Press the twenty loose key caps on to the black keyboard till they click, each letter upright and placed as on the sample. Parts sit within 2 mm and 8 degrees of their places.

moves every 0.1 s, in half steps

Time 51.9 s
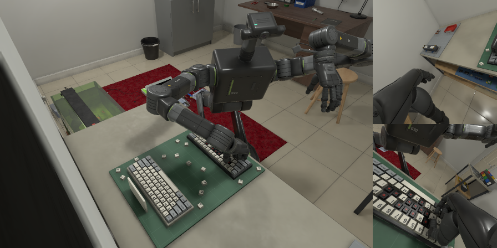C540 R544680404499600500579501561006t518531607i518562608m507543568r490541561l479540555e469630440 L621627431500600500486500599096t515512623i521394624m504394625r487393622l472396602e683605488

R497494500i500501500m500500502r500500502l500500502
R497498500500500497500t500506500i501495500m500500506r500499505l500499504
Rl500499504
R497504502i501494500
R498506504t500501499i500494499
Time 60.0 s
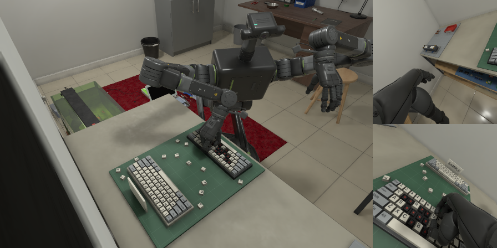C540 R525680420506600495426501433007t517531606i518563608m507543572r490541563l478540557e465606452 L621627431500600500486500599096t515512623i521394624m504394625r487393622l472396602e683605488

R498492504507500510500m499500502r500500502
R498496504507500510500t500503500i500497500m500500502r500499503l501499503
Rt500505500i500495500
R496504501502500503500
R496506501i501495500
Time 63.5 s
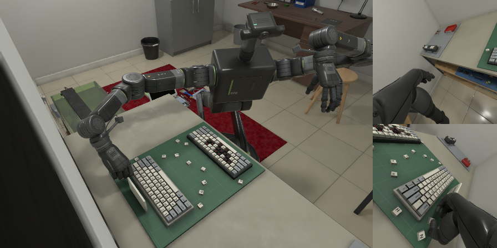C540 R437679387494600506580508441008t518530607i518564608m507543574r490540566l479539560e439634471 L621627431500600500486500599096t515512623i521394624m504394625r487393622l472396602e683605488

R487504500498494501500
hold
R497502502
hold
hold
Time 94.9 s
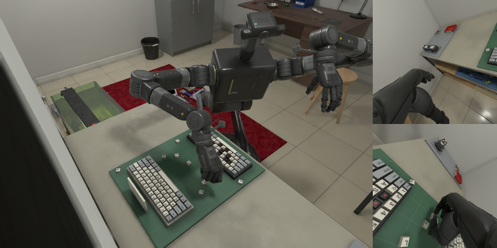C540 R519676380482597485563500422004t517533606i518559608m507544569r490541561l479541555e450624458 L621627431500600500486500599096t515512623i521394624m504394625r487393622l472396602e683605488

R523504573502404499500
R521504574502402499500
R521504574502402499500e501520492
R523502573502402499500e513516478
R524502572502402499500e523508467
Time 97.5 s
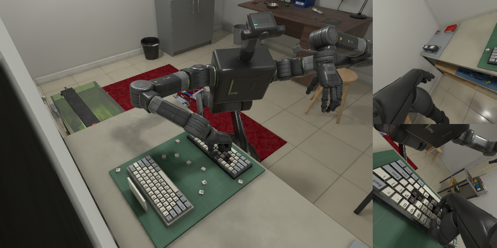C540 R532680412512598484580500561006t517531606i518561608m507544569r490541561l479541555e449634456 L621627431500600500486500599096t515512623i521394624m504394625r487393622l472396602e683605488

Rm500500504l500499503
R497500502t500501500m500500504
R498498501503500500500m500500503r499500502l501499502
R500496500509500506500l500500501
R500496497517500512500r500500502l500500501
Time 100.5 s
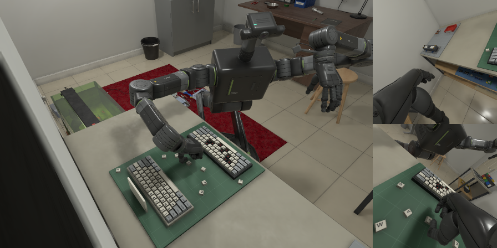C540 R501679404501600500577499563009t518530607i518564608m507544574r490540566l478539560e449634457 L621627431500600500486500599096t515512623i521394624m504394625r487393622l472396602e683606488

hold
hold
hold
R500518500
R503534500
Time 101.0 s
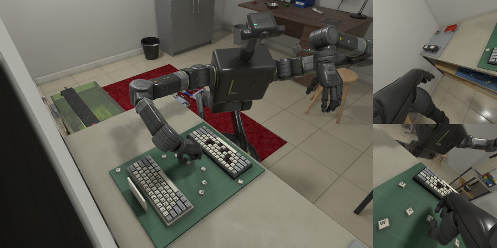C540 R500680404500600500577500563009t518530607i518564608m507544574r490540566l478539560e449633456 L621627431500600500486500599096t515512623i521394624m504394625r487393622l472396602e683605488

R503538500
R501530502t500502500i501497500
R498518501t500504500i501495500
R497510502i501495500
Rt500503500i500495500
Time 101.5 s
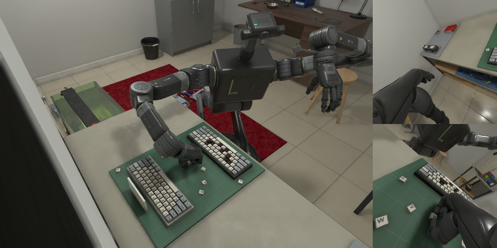C540 R501686404500600500577500563004t518533607i519560608m507544574r490540566l478539560e449636456 L621627431500600500486500599096t515512623i521394624m504394625r487393622l472396602e683605488

R497504502500502500500t500499500i500499500
Rt500500498i500497498m500500499r500500499l501500499
R500500503m500500497r500500497l501500497
R514482505t500503499i500497499
R533464507m500500497r500500497
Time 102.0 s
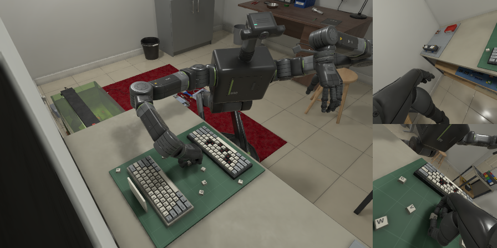C540 R501685404500600500578500562005t518532606i518559608m507544572r490540564l479539557e449635456 L621627431500600500486500599096t515512623i521394624m504394625r487393622l472396602e683605488

R568456511m500500497r500501498l500501498e537474467
R597462515500502500500r500501498e550472454
R619474518e562478446
R623488517e568484444
R618500516500502497500e570490444
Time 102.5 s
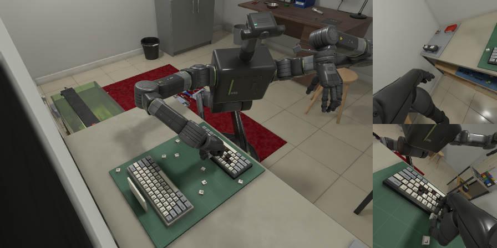C540 R524677406499600500578501562004t518532607i518559608m507544569r490541561l479540555e457631449 L621627431500600500486500599096t515512623i521394624m504394625r487393622l472396602e683605488

R601508514e568494448
R571510511e555498460
R542508509499502498500e544500469
R516504505e531500479
Re525498483
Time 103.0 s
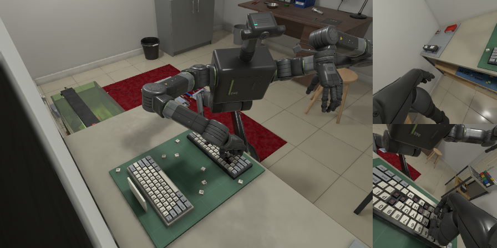C540 R541678408500600500579500561004t518532607i518559608m507544569r490541561l479540555e464630443 L621627431500600500486500599096t515512623i521394624m504394625r487393622l472396602e683605488

hold
hold
hold
R497508502501500502500
R497514502502498503500
R497514502
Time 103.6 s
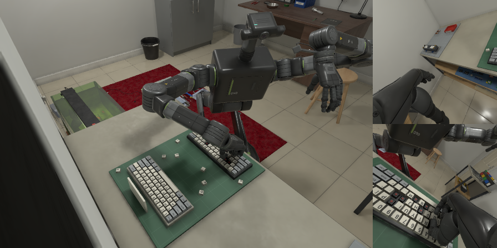C540 R541679408499600501579500561004t518532607i518559608m507544569r490541561l479540555e464630443 L621627431500600500486500599096t515512623i521394624m504394625r487393622l472396602e683605488

R498508501
hold
Rt500502499
R498502504t500501500i500499500
Rt500499500i500501500
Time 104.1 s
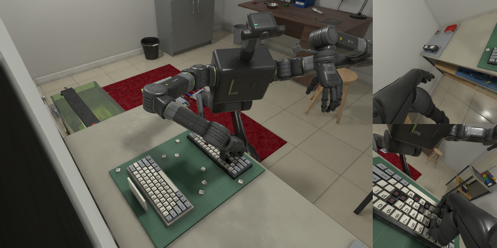C540 R541680408499600501579500561004t518532607i518559609m507544569r490541561l479540555e465630443 L621627431500600500486500599096t515512623i521394624m504394625r487393622l472396602e683605488

Rt500498500i500502500
Ri500503500
Rt500500499i500503500m500500503r500500502l500500502
Rt500501500
R497498500499500498500r500500502
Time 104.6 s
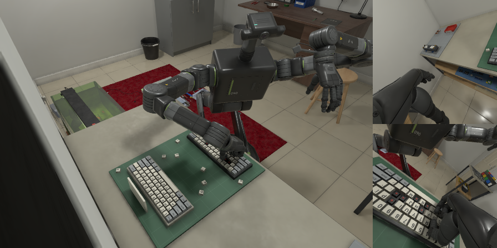C540 R541680408499600501579500561007t518531607i518562608m507544571r490541563l479540557e465630443 L621627431500600500486500599096t515512623i521394624m504394625r487393622l472396602e683605488

R497494500l500499501
R497492500m500500501r500500501
R498496501499500498500t500503499i500496499m499500503r500500503l500499502
Rt500505499i501494499
hold
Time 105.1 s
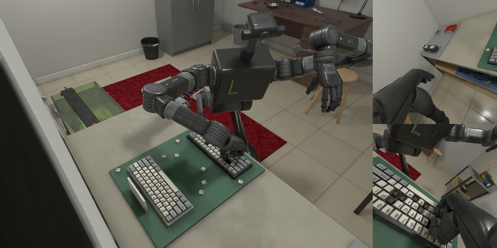C540 R541679408500600500579500561001t518535606i519558608m506544574r490541566l478539559e465630443 L621627431500600500486500599096t515512623i521394624m504394625r487393622l472396602e683605488

R497506502i501495500
R497510502t500501500i500495500
R497520502t500501500i500495500
R497526502t500502500i500496500
R497522502t500503500
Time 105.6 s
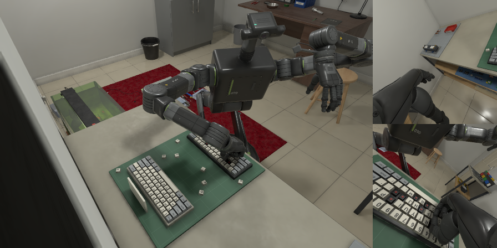C540 R541681408500600500579500561000t518538606i519552607m506544574r490541566l478539559e464631443 L621627432500600500486500599096t515512623i521394624m504394625r487393622l472396602e683605488

hold
Rt500503501
Rt500503501
Rt500503501
R494510502t500494501i498511502
R496494501t500486502i497518501
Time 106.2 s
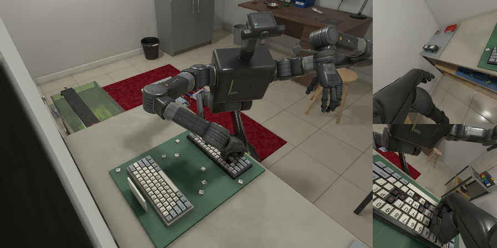C540 R541681408500600500579500561000t517539605i519552606m506544574r490541566l478539559e465631443 L621628431500600500486500599096t515512623i521394624m504394625r487393622l472396602e683606488

R498484494t500483503i497520501
R507480482498498501500t500485502i497517501e543484477
R515488456497494502500t500498499i500501500e569488462
R522496420495490506500t500504499i501495501e607492446
R527504399493488508500t500505499e634502438
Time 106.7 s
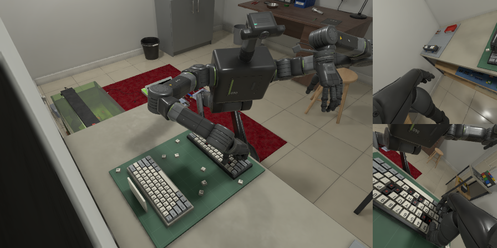C540 R543678399498600499577502564016t517525607i517569608m506544574r490541566l478539559e472629438 L621627432500600500486500599096t515512623i521394624m504394625r487393622l472396602e683605488

R528508395493486508500i500497500e649508445
R523510417492488506500e639512455
R514510446
R505506476497496502500i500499500
R498506494
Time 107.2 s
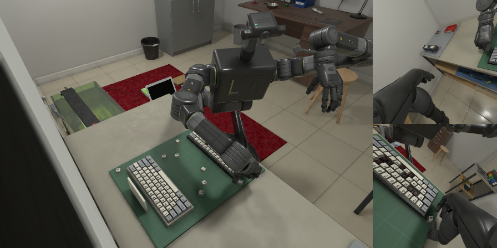C540 R548679381494600495572508569012t517528606i517567608m506544574r490541566l478539559e494630430 L621627431500600500486500599096t515512623i521394624m504394625r487393622l472396602e683605488

hold
hold
R498502504
hold
hold
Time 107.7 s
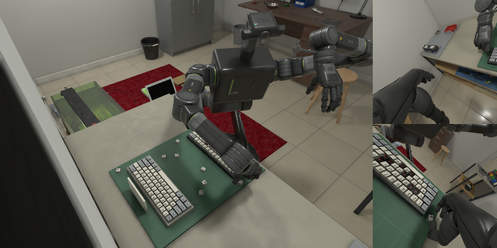C540 R549680380494600495571508570012t517528606i517566608m506544574r490541566l478539559e495631430 L621627431500600500486500599096t515512623i521394624m504394625r487393622l472396602e683605488

R499518506
R502532506
R502536506
R499528506t500502500i500497500
R496516505t500505500i501495500
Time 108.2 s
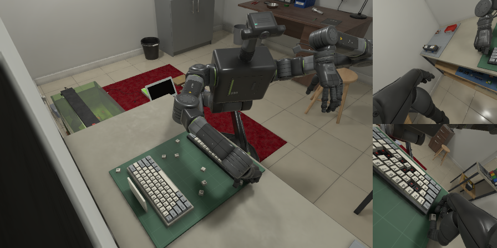C540 R549685380494600495571508570011t517529606i517565608m506544574r490541566l478539559e495633430 L621627431500600500486500599096t515512623i521394624m504394625r487393622l472396602e683605488

R496510505i501495500
Ri501494500
Ri500495500
R496502505t500501500i500494500
R496500505497504500500t500499499i500498499r500500499
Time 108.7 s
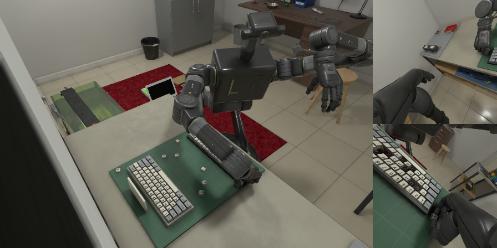C540 R549686380494600494571508570004t517532607i518558609m506544574r490541566l478539559e495634430 L621627431500600500486500599096t515512623i521394624m504394625r487393622l472396602e683605488

R493482510497512500500t500501498i500498498m500500497r500500497l501500498
R491464517500526500500t501504498i501496498e491478504
R485452529500550500500m500500497r500500497l501500497e457466515
R479454539500574500500t500503499m500500497r500500497l500501498e426460531
R474460545499590498500e408460545
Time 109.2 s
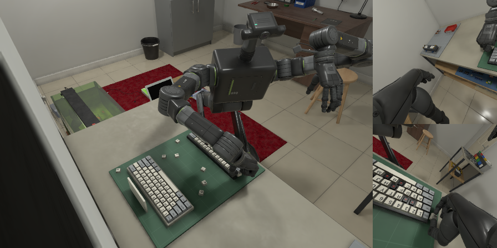C540 R547677385491600496592510538004t518532607i518559609m506544570r490541562l479540556e481627435 L621627431500600500486500599096t515512623i521394624m504394625r487393622l472396602e683605488

R472470549500596497500m500500498l500501499
R473484551502598499500
R474492548502596499500e442458552 Le507514500
R475502549500596500500e458454550
R474504548499594498500e471448547
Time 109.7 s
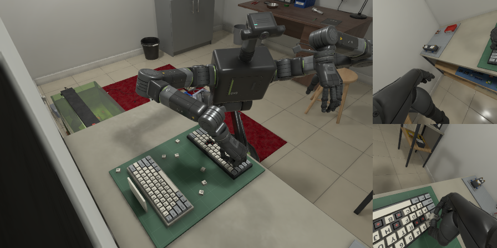C540 R541674397491600503592509462004t518532607i518559609m506544568r490541561l479540555e459618451 L621627431500600500486500599096t515512623i521394624m504394625r487393622l472396602e683605488

R477512545502588499500e489458531
R477518540502580499500e498472517
R482524529502560499500e506494498
R486520518500538500500e508510487
R492514509500520500500e511510482
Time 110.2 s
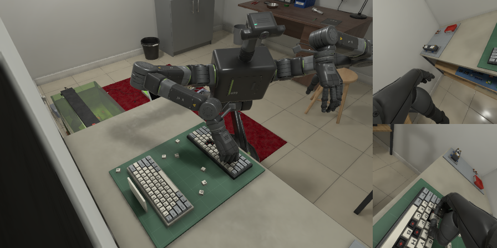C540 R537678404495600507562509422004t518532607i518559609m506544568r490541561l479540555e453614459 L621627431500600500486500599096t515512623i521394624m504394625r487393622l472396602e683606488

R496506505
hold
hold
hold
R496508501499498496500
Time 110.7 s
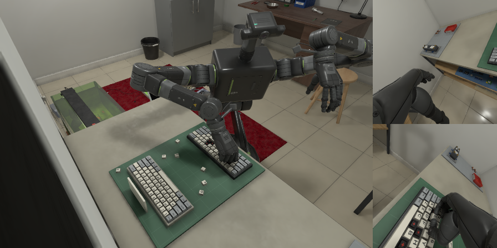C540 R537678404495600507560509421004t518532607i518559609m506544568r490541561l479540555e453615458 L621627431500600500486500599096t515512623i521394624m504394625r487393622l472396602e683605488

R494514502500496493500
R495516504
hold
R497506502500498500500
R498502501t499502499i500497498
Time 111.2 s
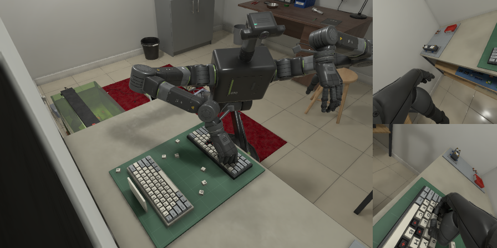C540 R537680404497600507562507422004t518532607i518559609m506544568r490541561l479540555e452618459 L621627431500600500486500599096t515512623i521394624m504394625r487393622l472396602e683605488

Rt500501500i500499500
Rt500499500i500501500
Rt500498500
Rt500497500i500503500
R497502502t500499500i499504500m500500502r500500502l500500502
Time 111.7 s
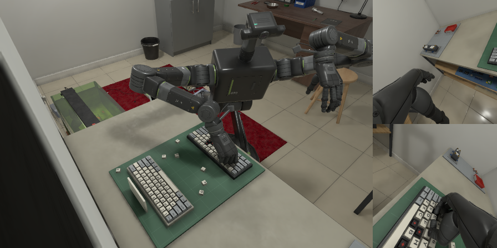C540 R537680404497600507562507422007t518530607i518561609m506544569r490541561l479540555e452618459 L621627431500600500486500599096t515512623i521394624m504394625r487393622l472396602e683605488

Rt500501500i499503499m500500504
R495498504496500498500i500501499m500500504r500499503
R494494502492500496500t500501499r500500502l500500502
R494492502489500496500m500500502r500500502
R494496502490500497500t500503500i500496500m500500502r499500502l500499502
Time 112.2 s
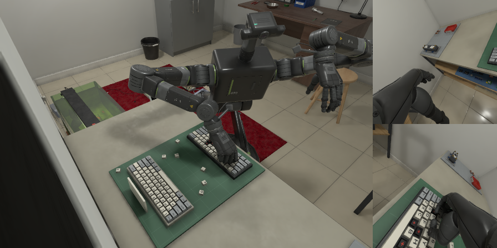C540 R537679404499600502563502422007t518531606i518563608m506543573r491540565l478540558e450618460 L621627431500600500486500599096t515512623i521394624m504394625r487393622l472396602e683605488

R494500502t500505500i500494499
R494504502t500504500r500500501
R496506501i501494500
R497510502t500501500i501495500
R497518502t500501500i501495500
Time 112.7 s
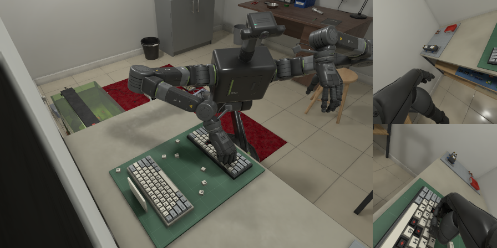C540 R537680404499600500563500422000t518536606i519554608m506543574r490540566l478539559e449619461 L621627431500600500486500599096t515512623i521394624m504394625r487393622l472396602e683605488

R498526504t500502500i500496500
R497522502t500503500
hold
Rt500504501i500499501
hold
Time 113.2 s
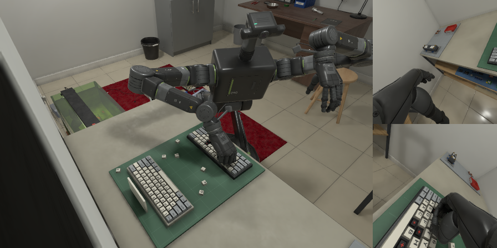C540 R537681404500600499563499422000t517539606i519552607m506543574r490540566l478539559e449620460 L621627432500600500486500599096t515512623i521394624m504394625r487393622l472396602e683605488

Rt500503501
R494510505t500493501i498510501
R494494505t501488501i498515501
R488484501500498500500t501486501i498517501
R479482496499494498500t500489501e508488497
R456490488500486500500t500499500i500501500
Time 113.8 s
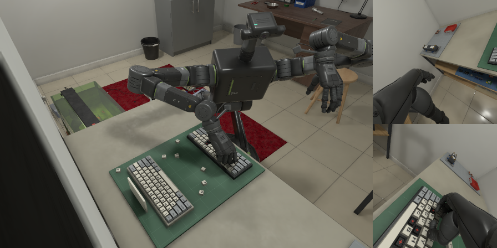C540 R535679403500600500564500423014t518527606i517568607m506544574r490540566l478539559e448620462 L621627431500600500486500599096t515512623i521394624m504394625r487393622l472396602e683605488

R429496476500474500500t499503500i500496500
R411502469500468500500
R408508465499468498500t500502500i500497500
R425510474500472500500
R449510483500480500500
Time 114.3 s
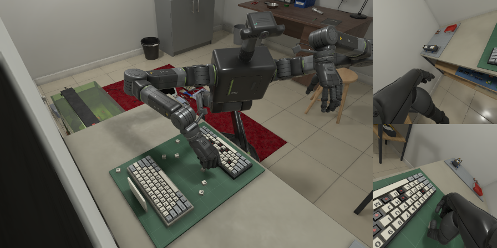C540 R517679397501600500579500439009t517530607i518564608m506543574r490540566l478539559e441628469 L621627431500600500486500599096t515512623i521394624m504394625r487393622l472396602e683605488

R472506493
R488504497498496501500
hold
R497502502
hold
R497506502
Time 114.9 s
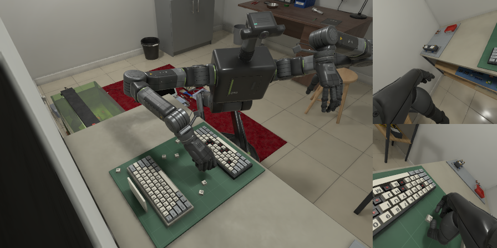C540 R514680396500600500582500443009t518530607i518564608m506543574r490540566l478539559e441629469 L621627431500600500486500599096t515512623i521394624m504394625r487393622l472396602e683605488

R498518501
R500532503e519494475
R500536503e517494477
R498528501t500501500i500497500
R497518502t500503500i501495500
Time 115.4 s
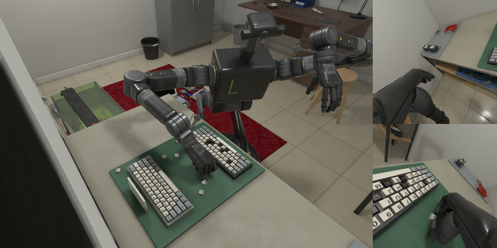C540 R514685395500600500582500443008t518530607i518564608m506543574r490540566l478539559e441630469 L621628431500600500486500599096t515512623i521394624m504394625r487393622l472396602e683606488

R497510502
Rt500503500i501495500
Rt500503500i500495500
Rt500499499i500499499
R498500504t500500498i500498498m500500498r500500498l501500498
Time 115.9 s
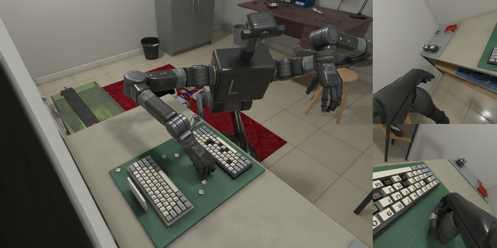C540 R514686395500600499582500443004t517532607i518559609m506543574r490540566l478539559e441630469 L621627431500600500486500599096t515512623i521394624m504394625r487393622l472396602e683606488

R500484513502490499500t500502498i500497498m500500497r500500497
R504464525502476499500t500503499m500500497l501500497
R509454548500452500500m500500497r500500497
R513460570500432500500m500500497l500501498
R517474585500418500500r500501498e515494476
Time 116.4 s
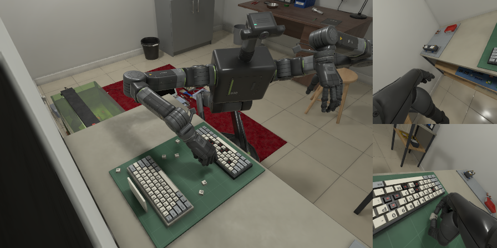C540 R516679403500600500594500467004t518532607i518559608m506544570r490540562l479540556e440630470 L621627431500600500486500599096t515512623i521394624m504394625r487393622l472396602e683606488

R518488589500412500500e520490470
R519496588500408500500e527488462
R519502588502410499500e529488455
R517506582503416500500
R514508575503426500500
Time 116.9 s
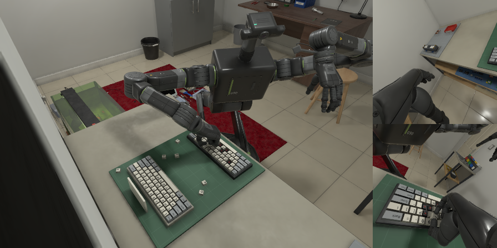C540 R521677423500600500593500537004t518532607i518559608m506544569r490541561l479540555e442630466 L621628431500600500486500599096t515512623i521394624m504394625r487393622l472396602e683606488

R510508556502446499500
R505508536502466499500
hold
hold
R498502501500500500500
